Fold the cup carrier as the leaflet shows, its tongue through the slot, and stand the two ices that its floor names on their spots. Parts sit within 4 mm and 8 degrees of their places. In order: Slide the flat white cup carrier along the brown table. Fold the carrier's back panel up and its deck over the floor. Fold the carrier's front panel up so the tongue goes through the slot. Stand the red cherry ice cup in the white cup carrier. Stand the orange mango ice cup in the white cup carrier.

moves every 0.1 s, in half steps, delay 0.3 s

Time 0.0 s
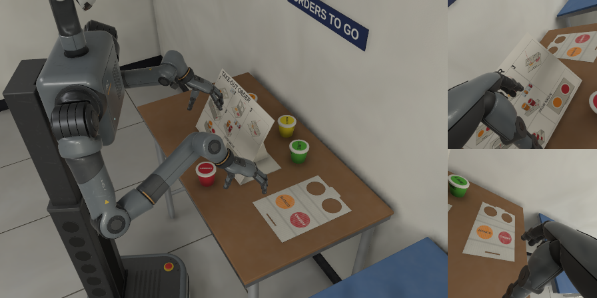C541 R504758502500600500600500503096t517487622i529606624m506607625r482607621e409734451 L469752602500600499400500496096t517513622i529394623m506393625r482393621e359724616

hold
B502500494
B506500480
R501500498 B512500461
L506502496 B517499446
R507504494 B519499439
R504504495 B518499442
B515499453
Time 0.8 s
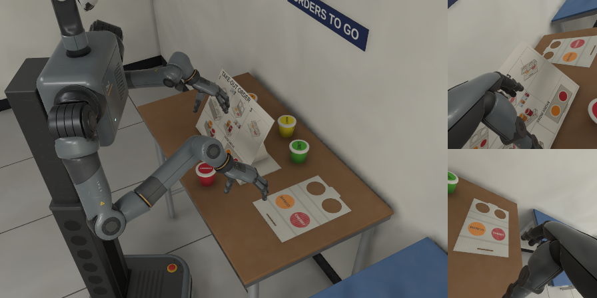C541 R505757493500600500600500496096t517487622i529606624m506607625r482607621e408734449 L477751595500600499400500504096t517513622i529394623m506393625r482393621e366724617

B510500469
L493496505 B504500488
R497496506
hold
L500500502
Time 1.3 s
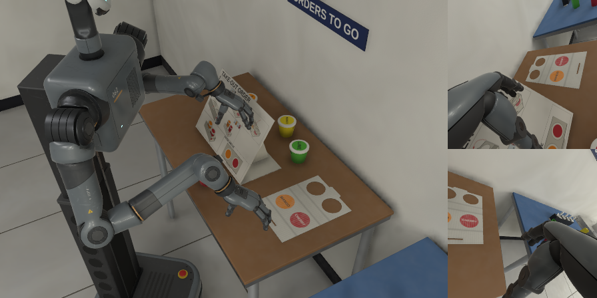C541 R505758469500600500598500478096t517487622i529606624m506607625r482607621e400734444 L496752575500600500402500521096t517513622i529394623m506393625r482393621e392724617

hold
hold
hold
hold
L498500502
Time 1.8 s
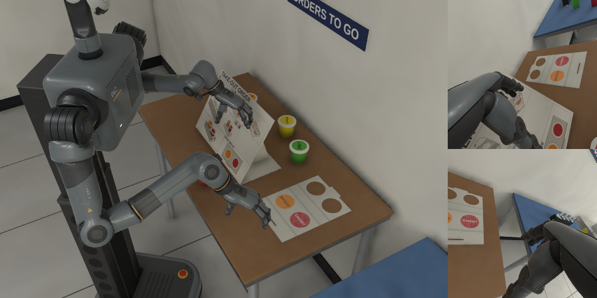C541 R505758470500600500598500479096t517487622i529606624m506607625r482607621e400734445 L496752576500600500402500521096t517513622i529394623m506393625r482393621e392724617

hold
hold
Rt511509503i501507497m500503500r500501500
Rt541534500i502517491m500517496r499508497
Rt556566484i503530480m500534487r498523489
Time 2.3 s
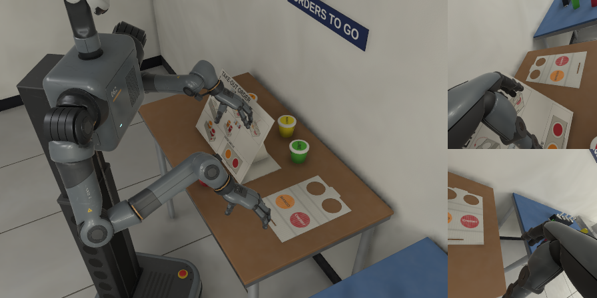C541 R505758470500600500598500479096t517487622i529606624m506607625r482607621e400734445 L495752576500600499402500521096t517513622i529394623m506393625r482393621e392724617

Rt541582466i503530477m500541476r497531481
Rt513566466i503524477r497525481
Rm500513487r498517483
Rt494514492m500506494r499510489
Rt497506496
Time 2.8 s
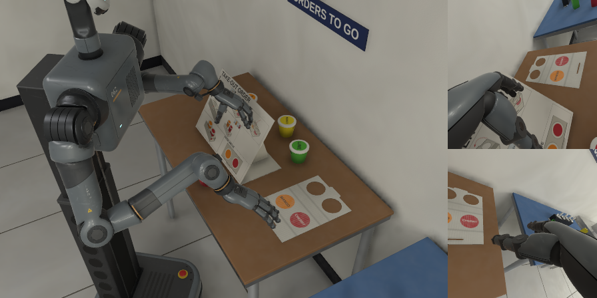C541 R505758470500600500598500479064t579562601i533638603m506648607r479635607e400734444 L495752576500600499402500521096t517513622i529394623m506393625r482393621e392724617

Rt498503498
hold
Lm500507500r500502500
Lm500533495r502520501
Lm500555474r504551488
Li500501500m500550458r505561459
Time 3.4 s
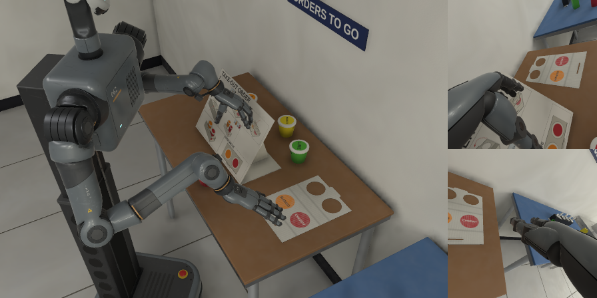C541 R505758470500600500598500479047t571587586i534644595m506656597r478648592e400734444 L495752576500600500402500521096t517513622i529394623m506393625r482393621e392724617

Lm500527462r503542450
hold
Lm500503492
Lm500500495r500500494
R500502500500498500500 L503500492500498500500t500497501i499508502m500500496r500499495
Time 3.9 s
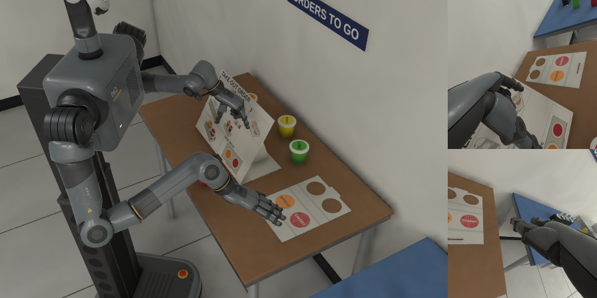C541 R505758470500600500598500479047t571587586i534644595m506656597r478648592e400734444 L495752576500600500402500521071t517513622i529395624m506455582r487460577e392724617

R499516506499486506500 L517500461500488500500t500492502i499513502r500499497
R498534512496474511500 L530500426500478500500t500488501i499515498
R502540513495470513500 L538500407500474500500t500490501i499511495
R504540513495470513500 L540502406500474500500t500490498i499510489
R503540515495468513500 L539504412500474500500t500490492i499511487
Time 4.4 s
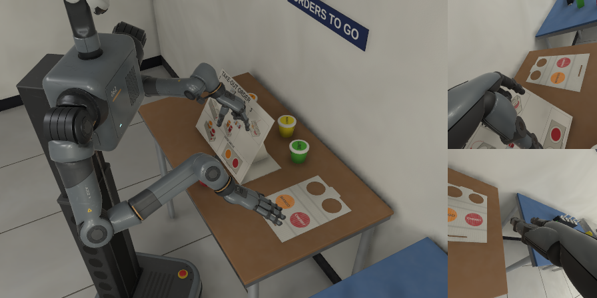C541 R504760471497600499599503486047t571587586i534644595m506656597r478648592e401734444 L498752571500600499401500515060t517507623i528406625m506456575r487460567e395726615

R503538517496468511500 L539510422500474500500t500488486i499510490
R505536517496468511500 L542526439500474500500t500489486i499510495
R507536516495470513500 L545542455500474500500t500490491i500502498e554506463
R511536516495470513500 L551560475500474500500t500491496i500504499e551500487
R515536517495468513500 L556574492500472500500t500497499i499506499m500500499r500500499e545498490
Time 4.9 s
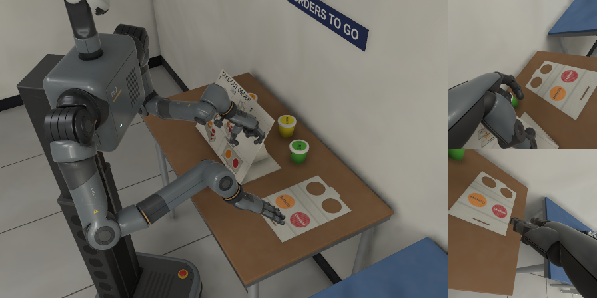C541 R505771475486599491598515515047t571587586i534644595m506656597r478648593e406731440 L509753547500600500401500489031t517488613i527425610m506456575r487460567e414737595

R515538519495468513500 L557580498498472500500i500502500m500499500r500499500e548494495
R517538519496470511500 L555580498498474498500t500499500i500502500m500499500e549494489
R519538520498470512500 L555580500500474498500t501492499i500506498m500500498r500500498e554492486
R521536520498468512500 L551576499500476500500t500499500i500499500m500501500r500501500e556488486
R523536520496468511500 L533546500498486500500t500500501e534492490
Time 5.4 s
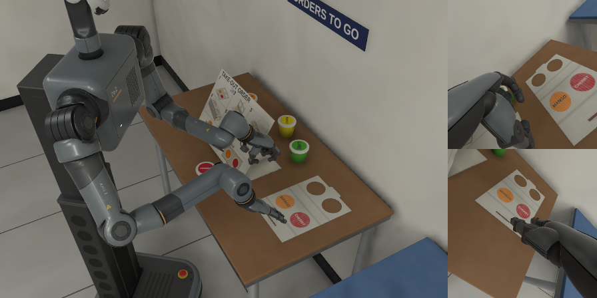C541 R508782479477595481586529542047t571587586i534644595m506656597r478648593e417728439 L523772542499600500407500464020t517480607i526431608m506456575r487460567e429737589

R524538525495470513500 Lt499502500m500500501r500500501e509498498
R524536525495470513500 L498500502i500498501
R522532522496470509500 L495498503500500500500
R514520515497482506500
L500500498
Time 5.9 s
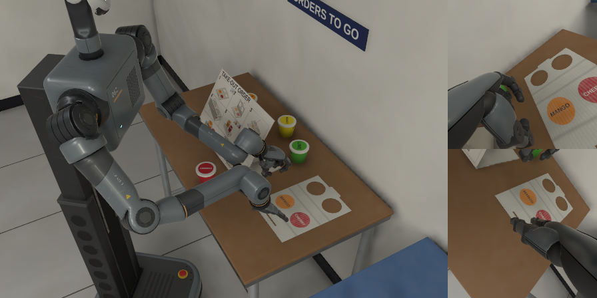C541 R514792485472591470565541564047t571587586i534644595m506656597r478648593e432724445 L532785542500600500413500451018t517477608i526430608m506456575r487460567e439735586

R500500498 L500500498
hold
hold
hold
hold
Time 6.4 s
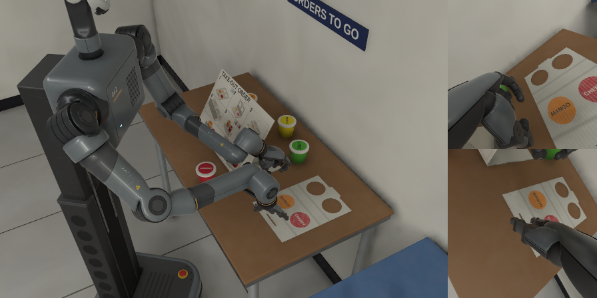C541 R517796487472590465556544570047t571587586i534644595m506656597r478648593e440721452 L532785542500600500413500451018t517477607i526430609m506456575r487460567e439735586

L500500502
hold
L500500500
R500500500
hold
